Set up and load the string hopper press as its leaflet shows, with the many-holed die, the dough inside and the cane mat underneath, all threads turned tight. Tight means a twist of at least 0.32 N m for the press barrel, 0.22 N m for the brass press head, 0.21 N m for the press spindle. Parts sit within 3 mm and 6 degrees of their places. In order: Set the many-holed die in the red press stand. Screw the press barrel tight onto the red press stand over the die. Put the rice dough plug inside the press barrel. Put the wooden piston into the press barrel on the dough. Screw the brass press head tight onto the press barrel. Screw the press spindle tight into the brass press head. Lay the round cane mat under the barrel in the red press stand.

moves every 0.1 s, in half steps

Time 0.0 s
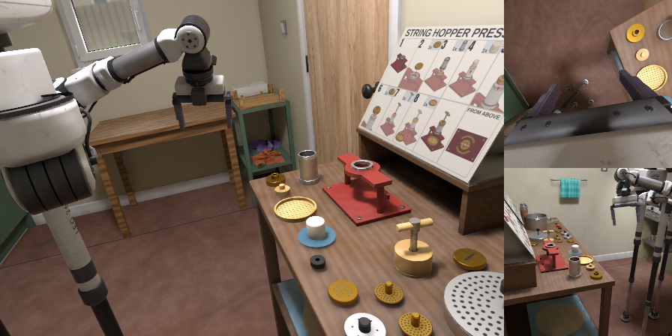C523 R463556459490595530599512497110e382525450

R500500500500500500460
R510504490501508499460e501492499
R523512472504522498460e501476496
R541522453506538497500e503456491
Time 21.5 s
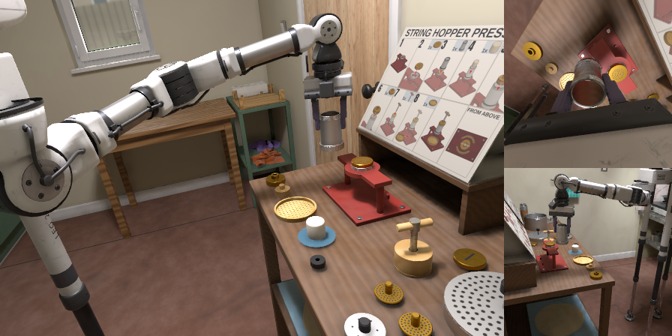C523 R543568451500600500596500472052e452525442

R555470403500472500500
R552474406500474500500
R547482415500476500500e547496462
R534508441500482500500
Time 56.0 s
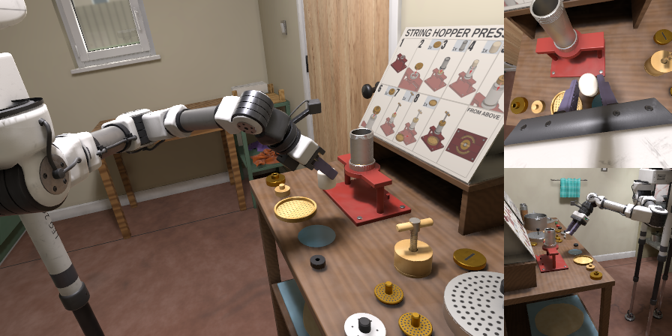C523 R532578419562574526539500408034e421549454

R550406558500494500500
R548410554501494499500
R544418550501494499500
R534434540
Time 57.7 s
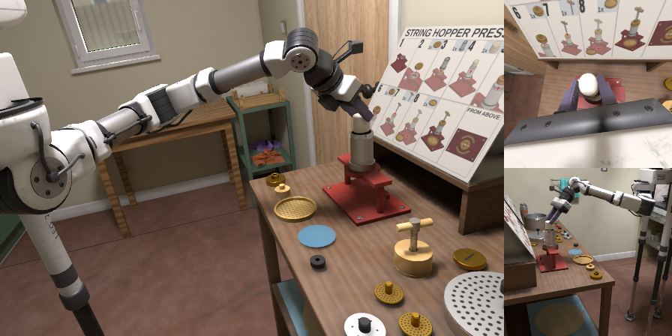C523 R558560440560575529544500410034e438537450

R500530500
R499528501
R500518500
hold
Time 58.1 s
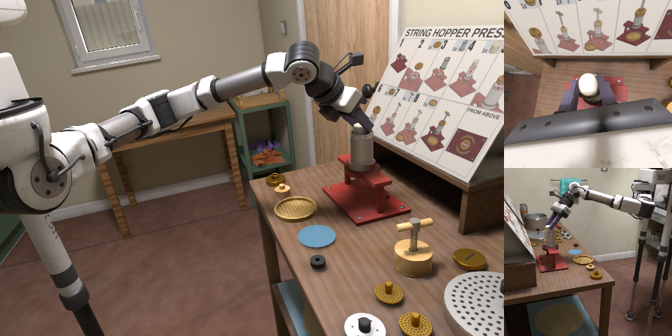C523 R558565440560574529544500410034e438540450

hold
hold
R500500500500500500516
hold
hold
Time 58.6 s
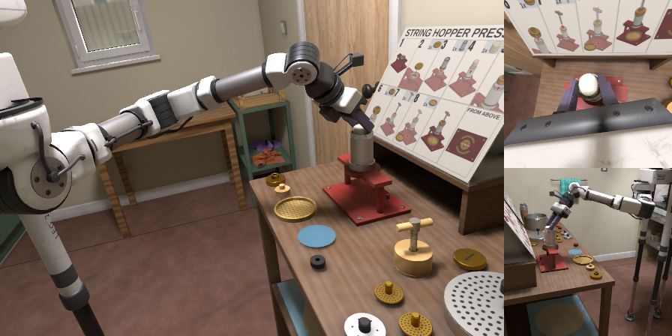C523 R558566440560574529544500410044e438540450

hold
hold
hold
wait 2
R500476500
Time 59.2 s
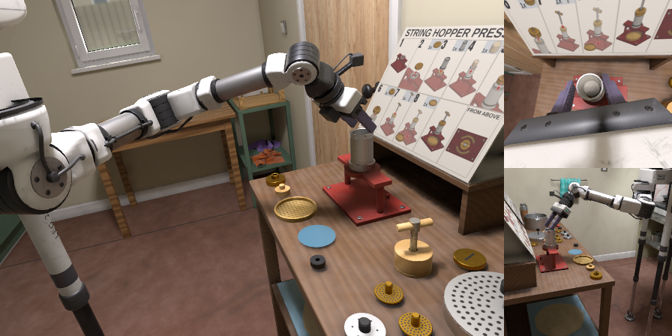C523 R558565440560574529544500410050e438540450

R496452502500500500482
R476452508500496500500
R452476518500492500500
R433518528500488500500
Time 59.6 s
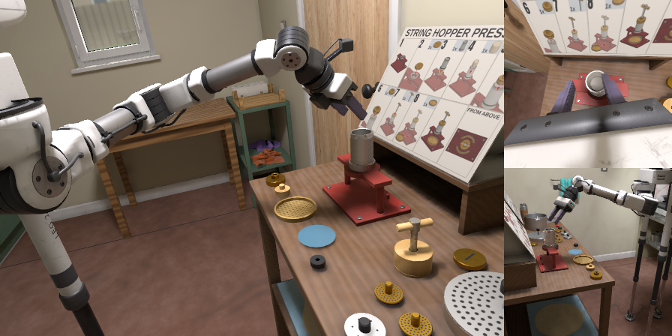C523 R551558442559574532547500412045e434536451

R422554534499486501500
R418574535499486501500
R416576537499486501500
R415574535500486500500
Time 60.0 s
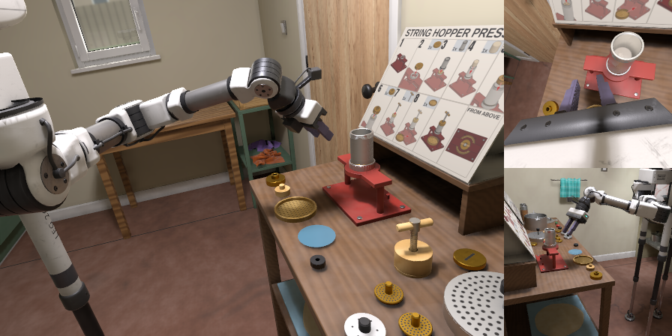C523 R534572450555575537556500417032e418544455

R415574535500486500500
R416574534499486501500
R418574535499486501500
R420570532500486503500
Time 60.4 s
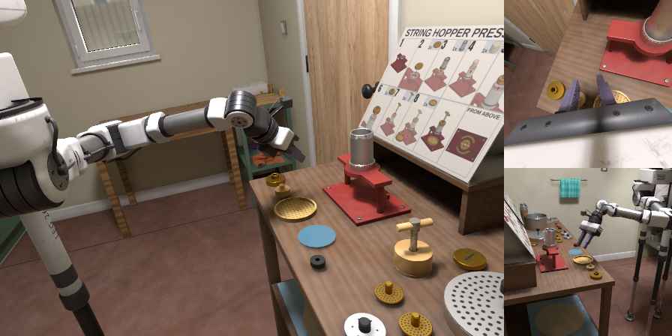C523 R517588457551575542564499423032e401554454

R427562528500486503500e435528488
R443548523499490501500e447516489
R459536517499494501500e460514490
R478520509
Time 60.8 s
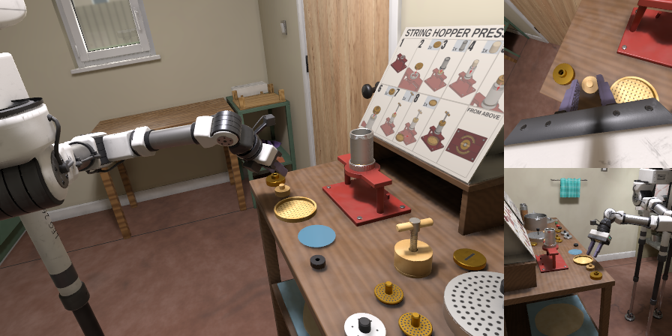C523 R506597461548575545569500428032e389559452

R492508503500498500500
R500502500
hold
R501502501
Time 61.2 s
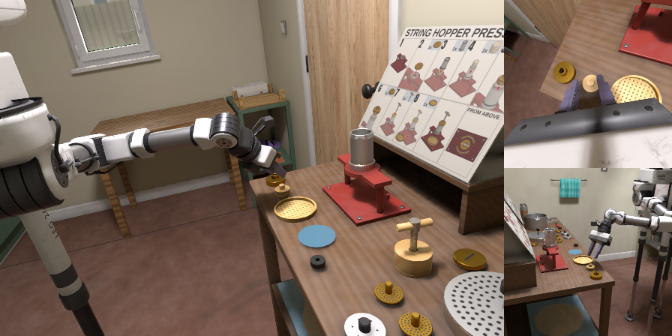C523 R506597462548575545569499428032e388560451

R504514504
R510528507
R512536508
R512536508
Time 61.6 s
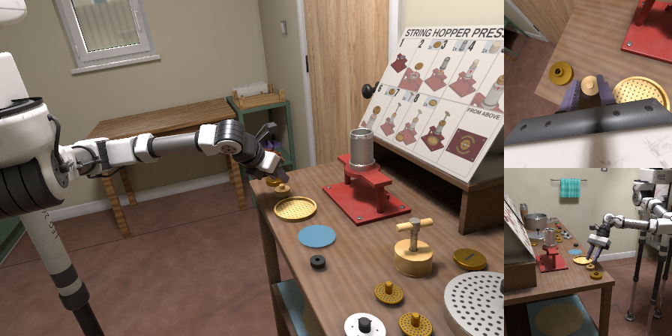C523 R507603463548575545569500428032e389562451

R506532505
R504524501
R501514501501500501500
hold
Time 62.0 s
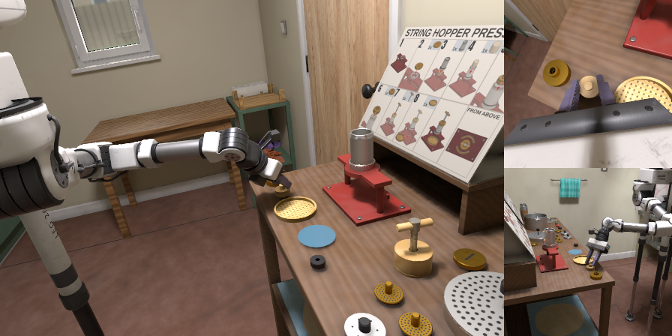C523 R508608463547575546569500428032e390565451

hold
hold
R499498499500500500468
hold
R500500500
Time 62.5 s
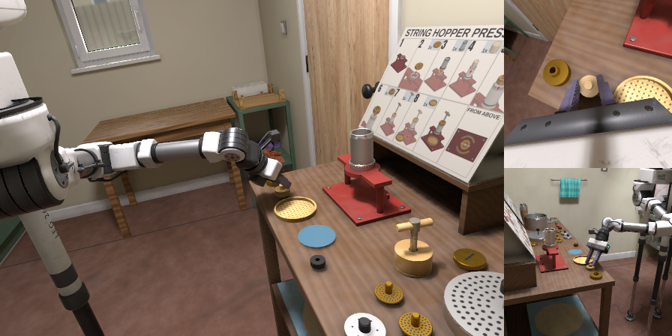C523 R508607463547575546569500428032e390564451

hold
hold
hold
hold
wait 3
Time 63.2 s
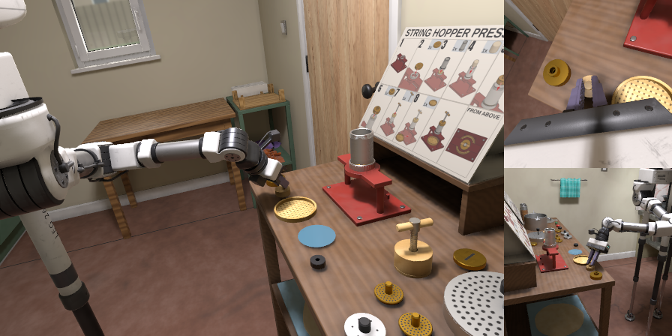C523 R508607463547575546569500428014e390565451

R501472499
R508442494
R532422478500506500500
R554416460500512500500
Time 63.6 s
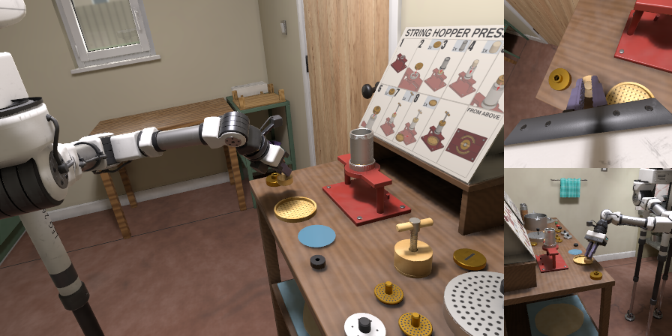C523 R512595460549575544567500426014e393560452

R568412451500516500500e566446518
R571410448500518500500
R572410447500516500500
R572410447499516499500
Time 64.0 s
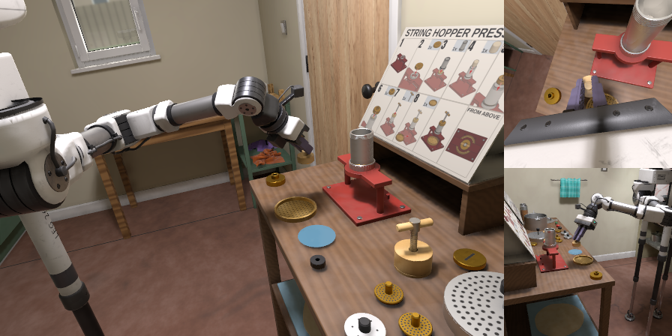C523 R527577449553576538558500419014e408549455

R572410447499516499500
R571410448500516500500
R568412448501516499500
R562424451501516499500
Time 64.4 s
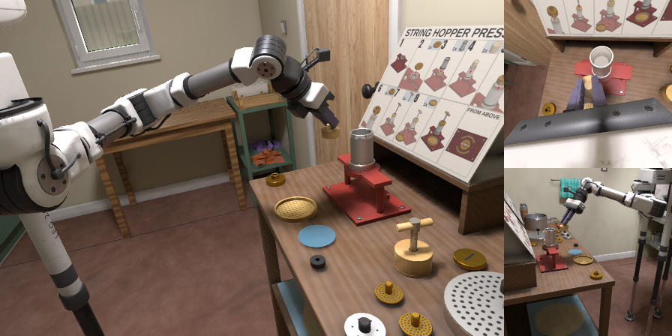C523 R541559438557575532548500412014e424538454

R548464463500512500500
R532502478500508500500
R515516490
hold
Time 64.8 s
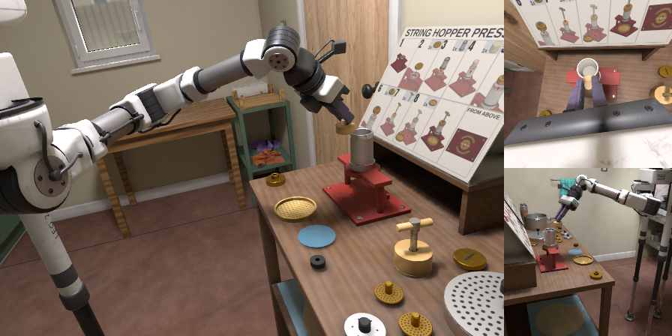C523 R547558434559576529544500410014e431536452

hold
hold
R517500511
R535502519
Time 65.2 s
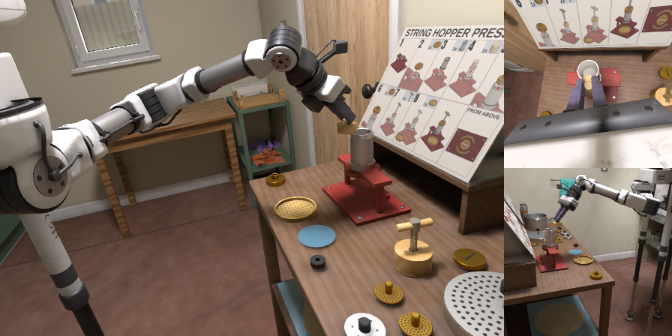C523 R549558435559576529544500410014e432536452

R545504523
R545504523
R535508519
R522514512
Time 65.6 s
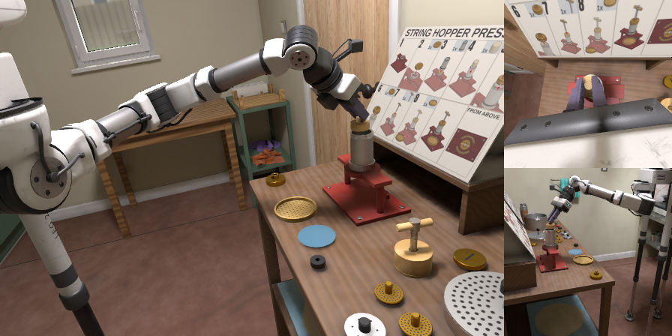C523 R557559439559576529544500410014e438536450

R509516505
R501516501
R500516500
R500516500
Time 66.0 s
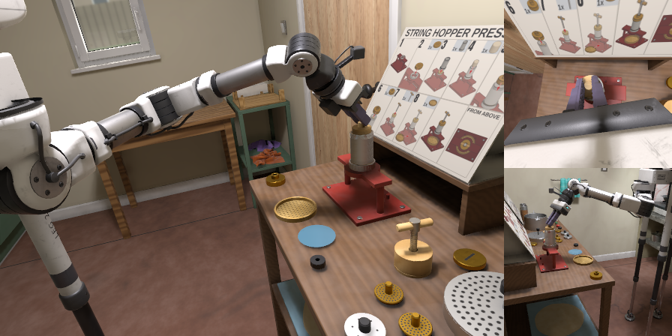C523 R558563440559576529544500410014e439538450

R500510500
hold
hold
R500512500
R500522500
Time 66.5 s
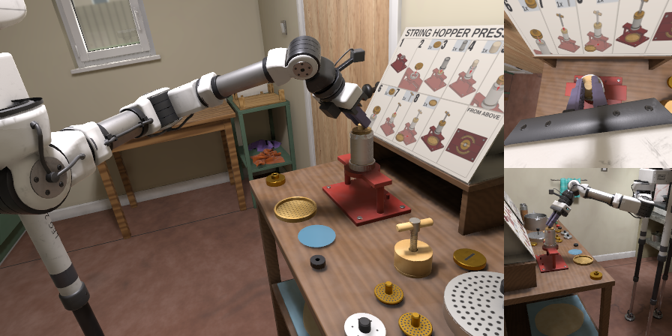C523 R558564440559575529544500410014e439539450

R500528500
R500526500
R501518499
hold
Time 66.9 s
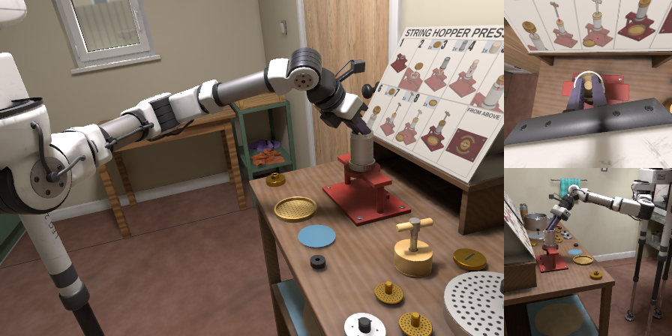C523 R558569440559576529544500410014e438541450

R500500500
hold
R501500501500500500510
R500500500500500500504
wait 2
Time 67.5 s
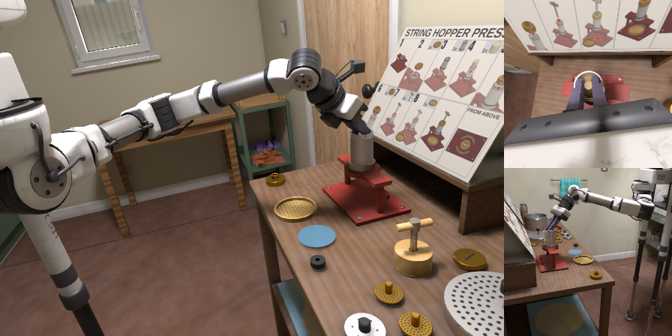C523 R558569440559575529544500410018e438542450

hold
hold
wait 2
R501474499
R499448501499500501540
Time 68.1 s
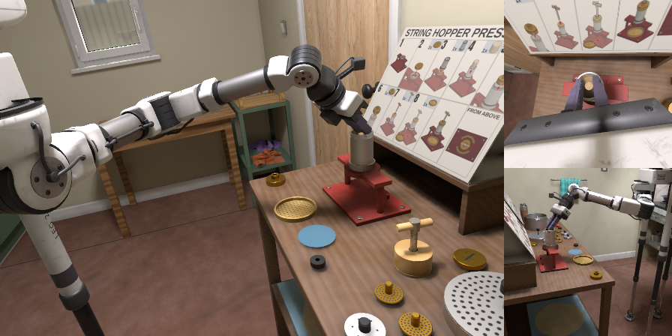C523 R558566440559575529544500410018e438541450

R481434512496498504540
R458448524493494510540
R431488542489488520540
R411532551487484526540
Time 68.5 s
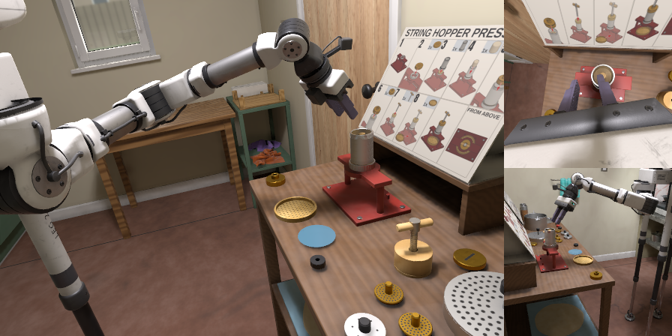C523 R547559446549583528549500413041e435534451

R400556557482482527540
R397560557481482529528
R397558557481484529500
R398558556480484528500
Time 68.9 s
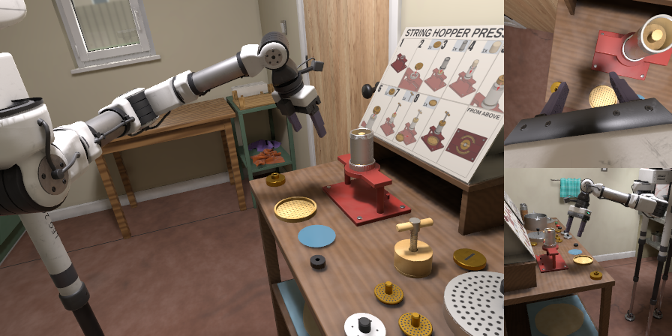C523 R526571458529594521559500419076e423537454

R398558556478482526500
R398556556480482525500
R398556553480484525500
R403560551478484523500
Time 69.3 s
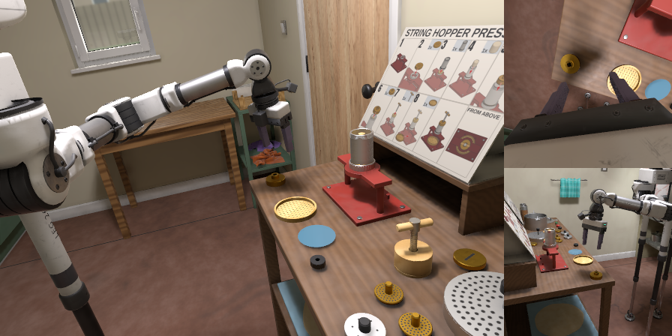C523 R505583469510599508569500427076e412541456

R419570542481486520500
R442578530486490515500
R468574517492496509500
R488560507497498503500
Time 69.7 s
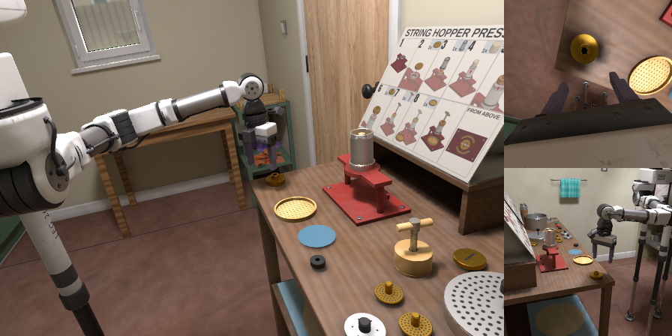C523 R495599475500600499573499432076e406548455

R496536502
hold
R500500500
hold
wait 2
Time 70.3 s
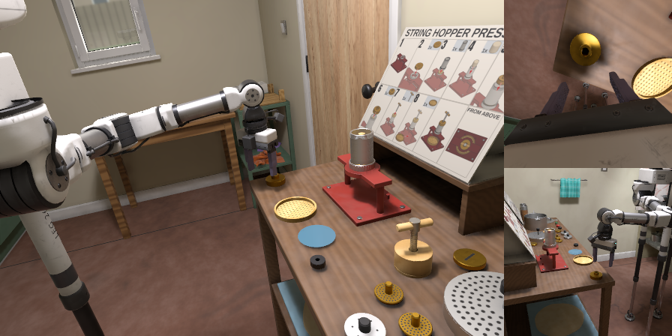C523 R494602475500600500573500432076e406550455

R517514514
R535530527
R541548533
R536554531
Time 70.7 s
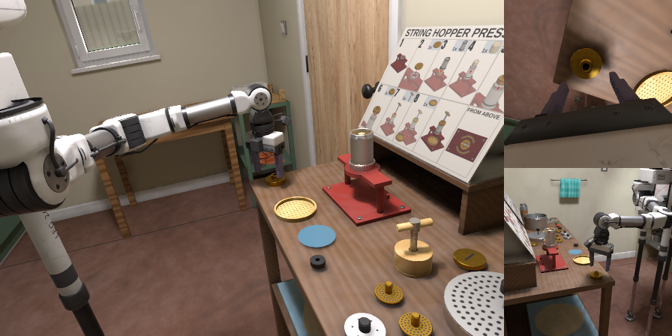C523 R500607479500600499573499432076e412552455

R523548522
R512538511
R502522504
hold
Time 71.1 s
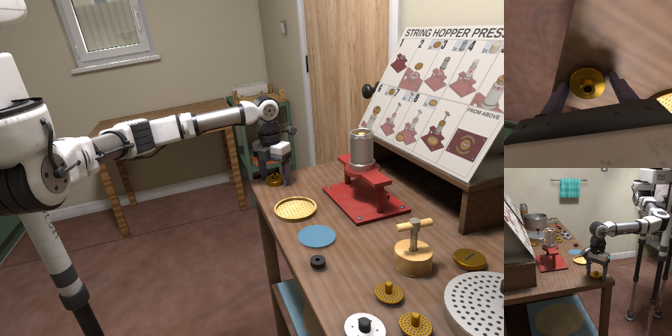C523 R503615482500600500573500432076e417555454

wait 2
R500500500500500500460
R500500500500500500460
R500500500500500500460
hold
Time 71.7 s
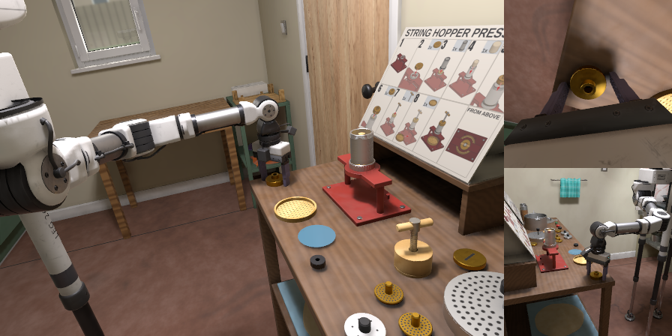C523 R503615482500600500573499432072e416555454

R500500500500500500460
R500502500501500501460
R500502500501500501490
R500502500500500500490
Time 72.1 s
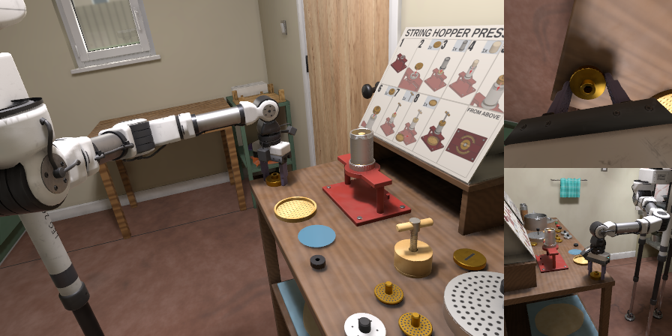C523 R503615482500600500573500432059e417555454

R500502500499500501490
hold
hold
R500502500500500500500
hold
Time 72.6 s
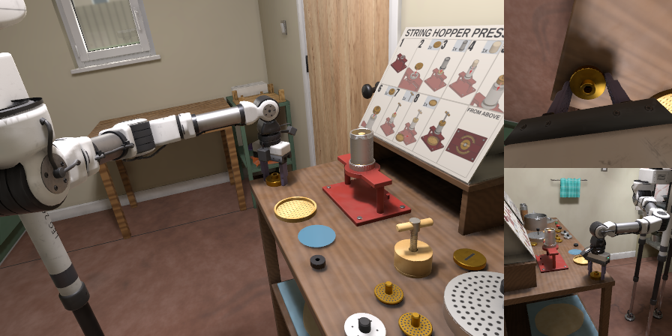C523 R503615482500600500573500432059e417555454

hold
hold
R500472500
R500442500
R503408500e502464504
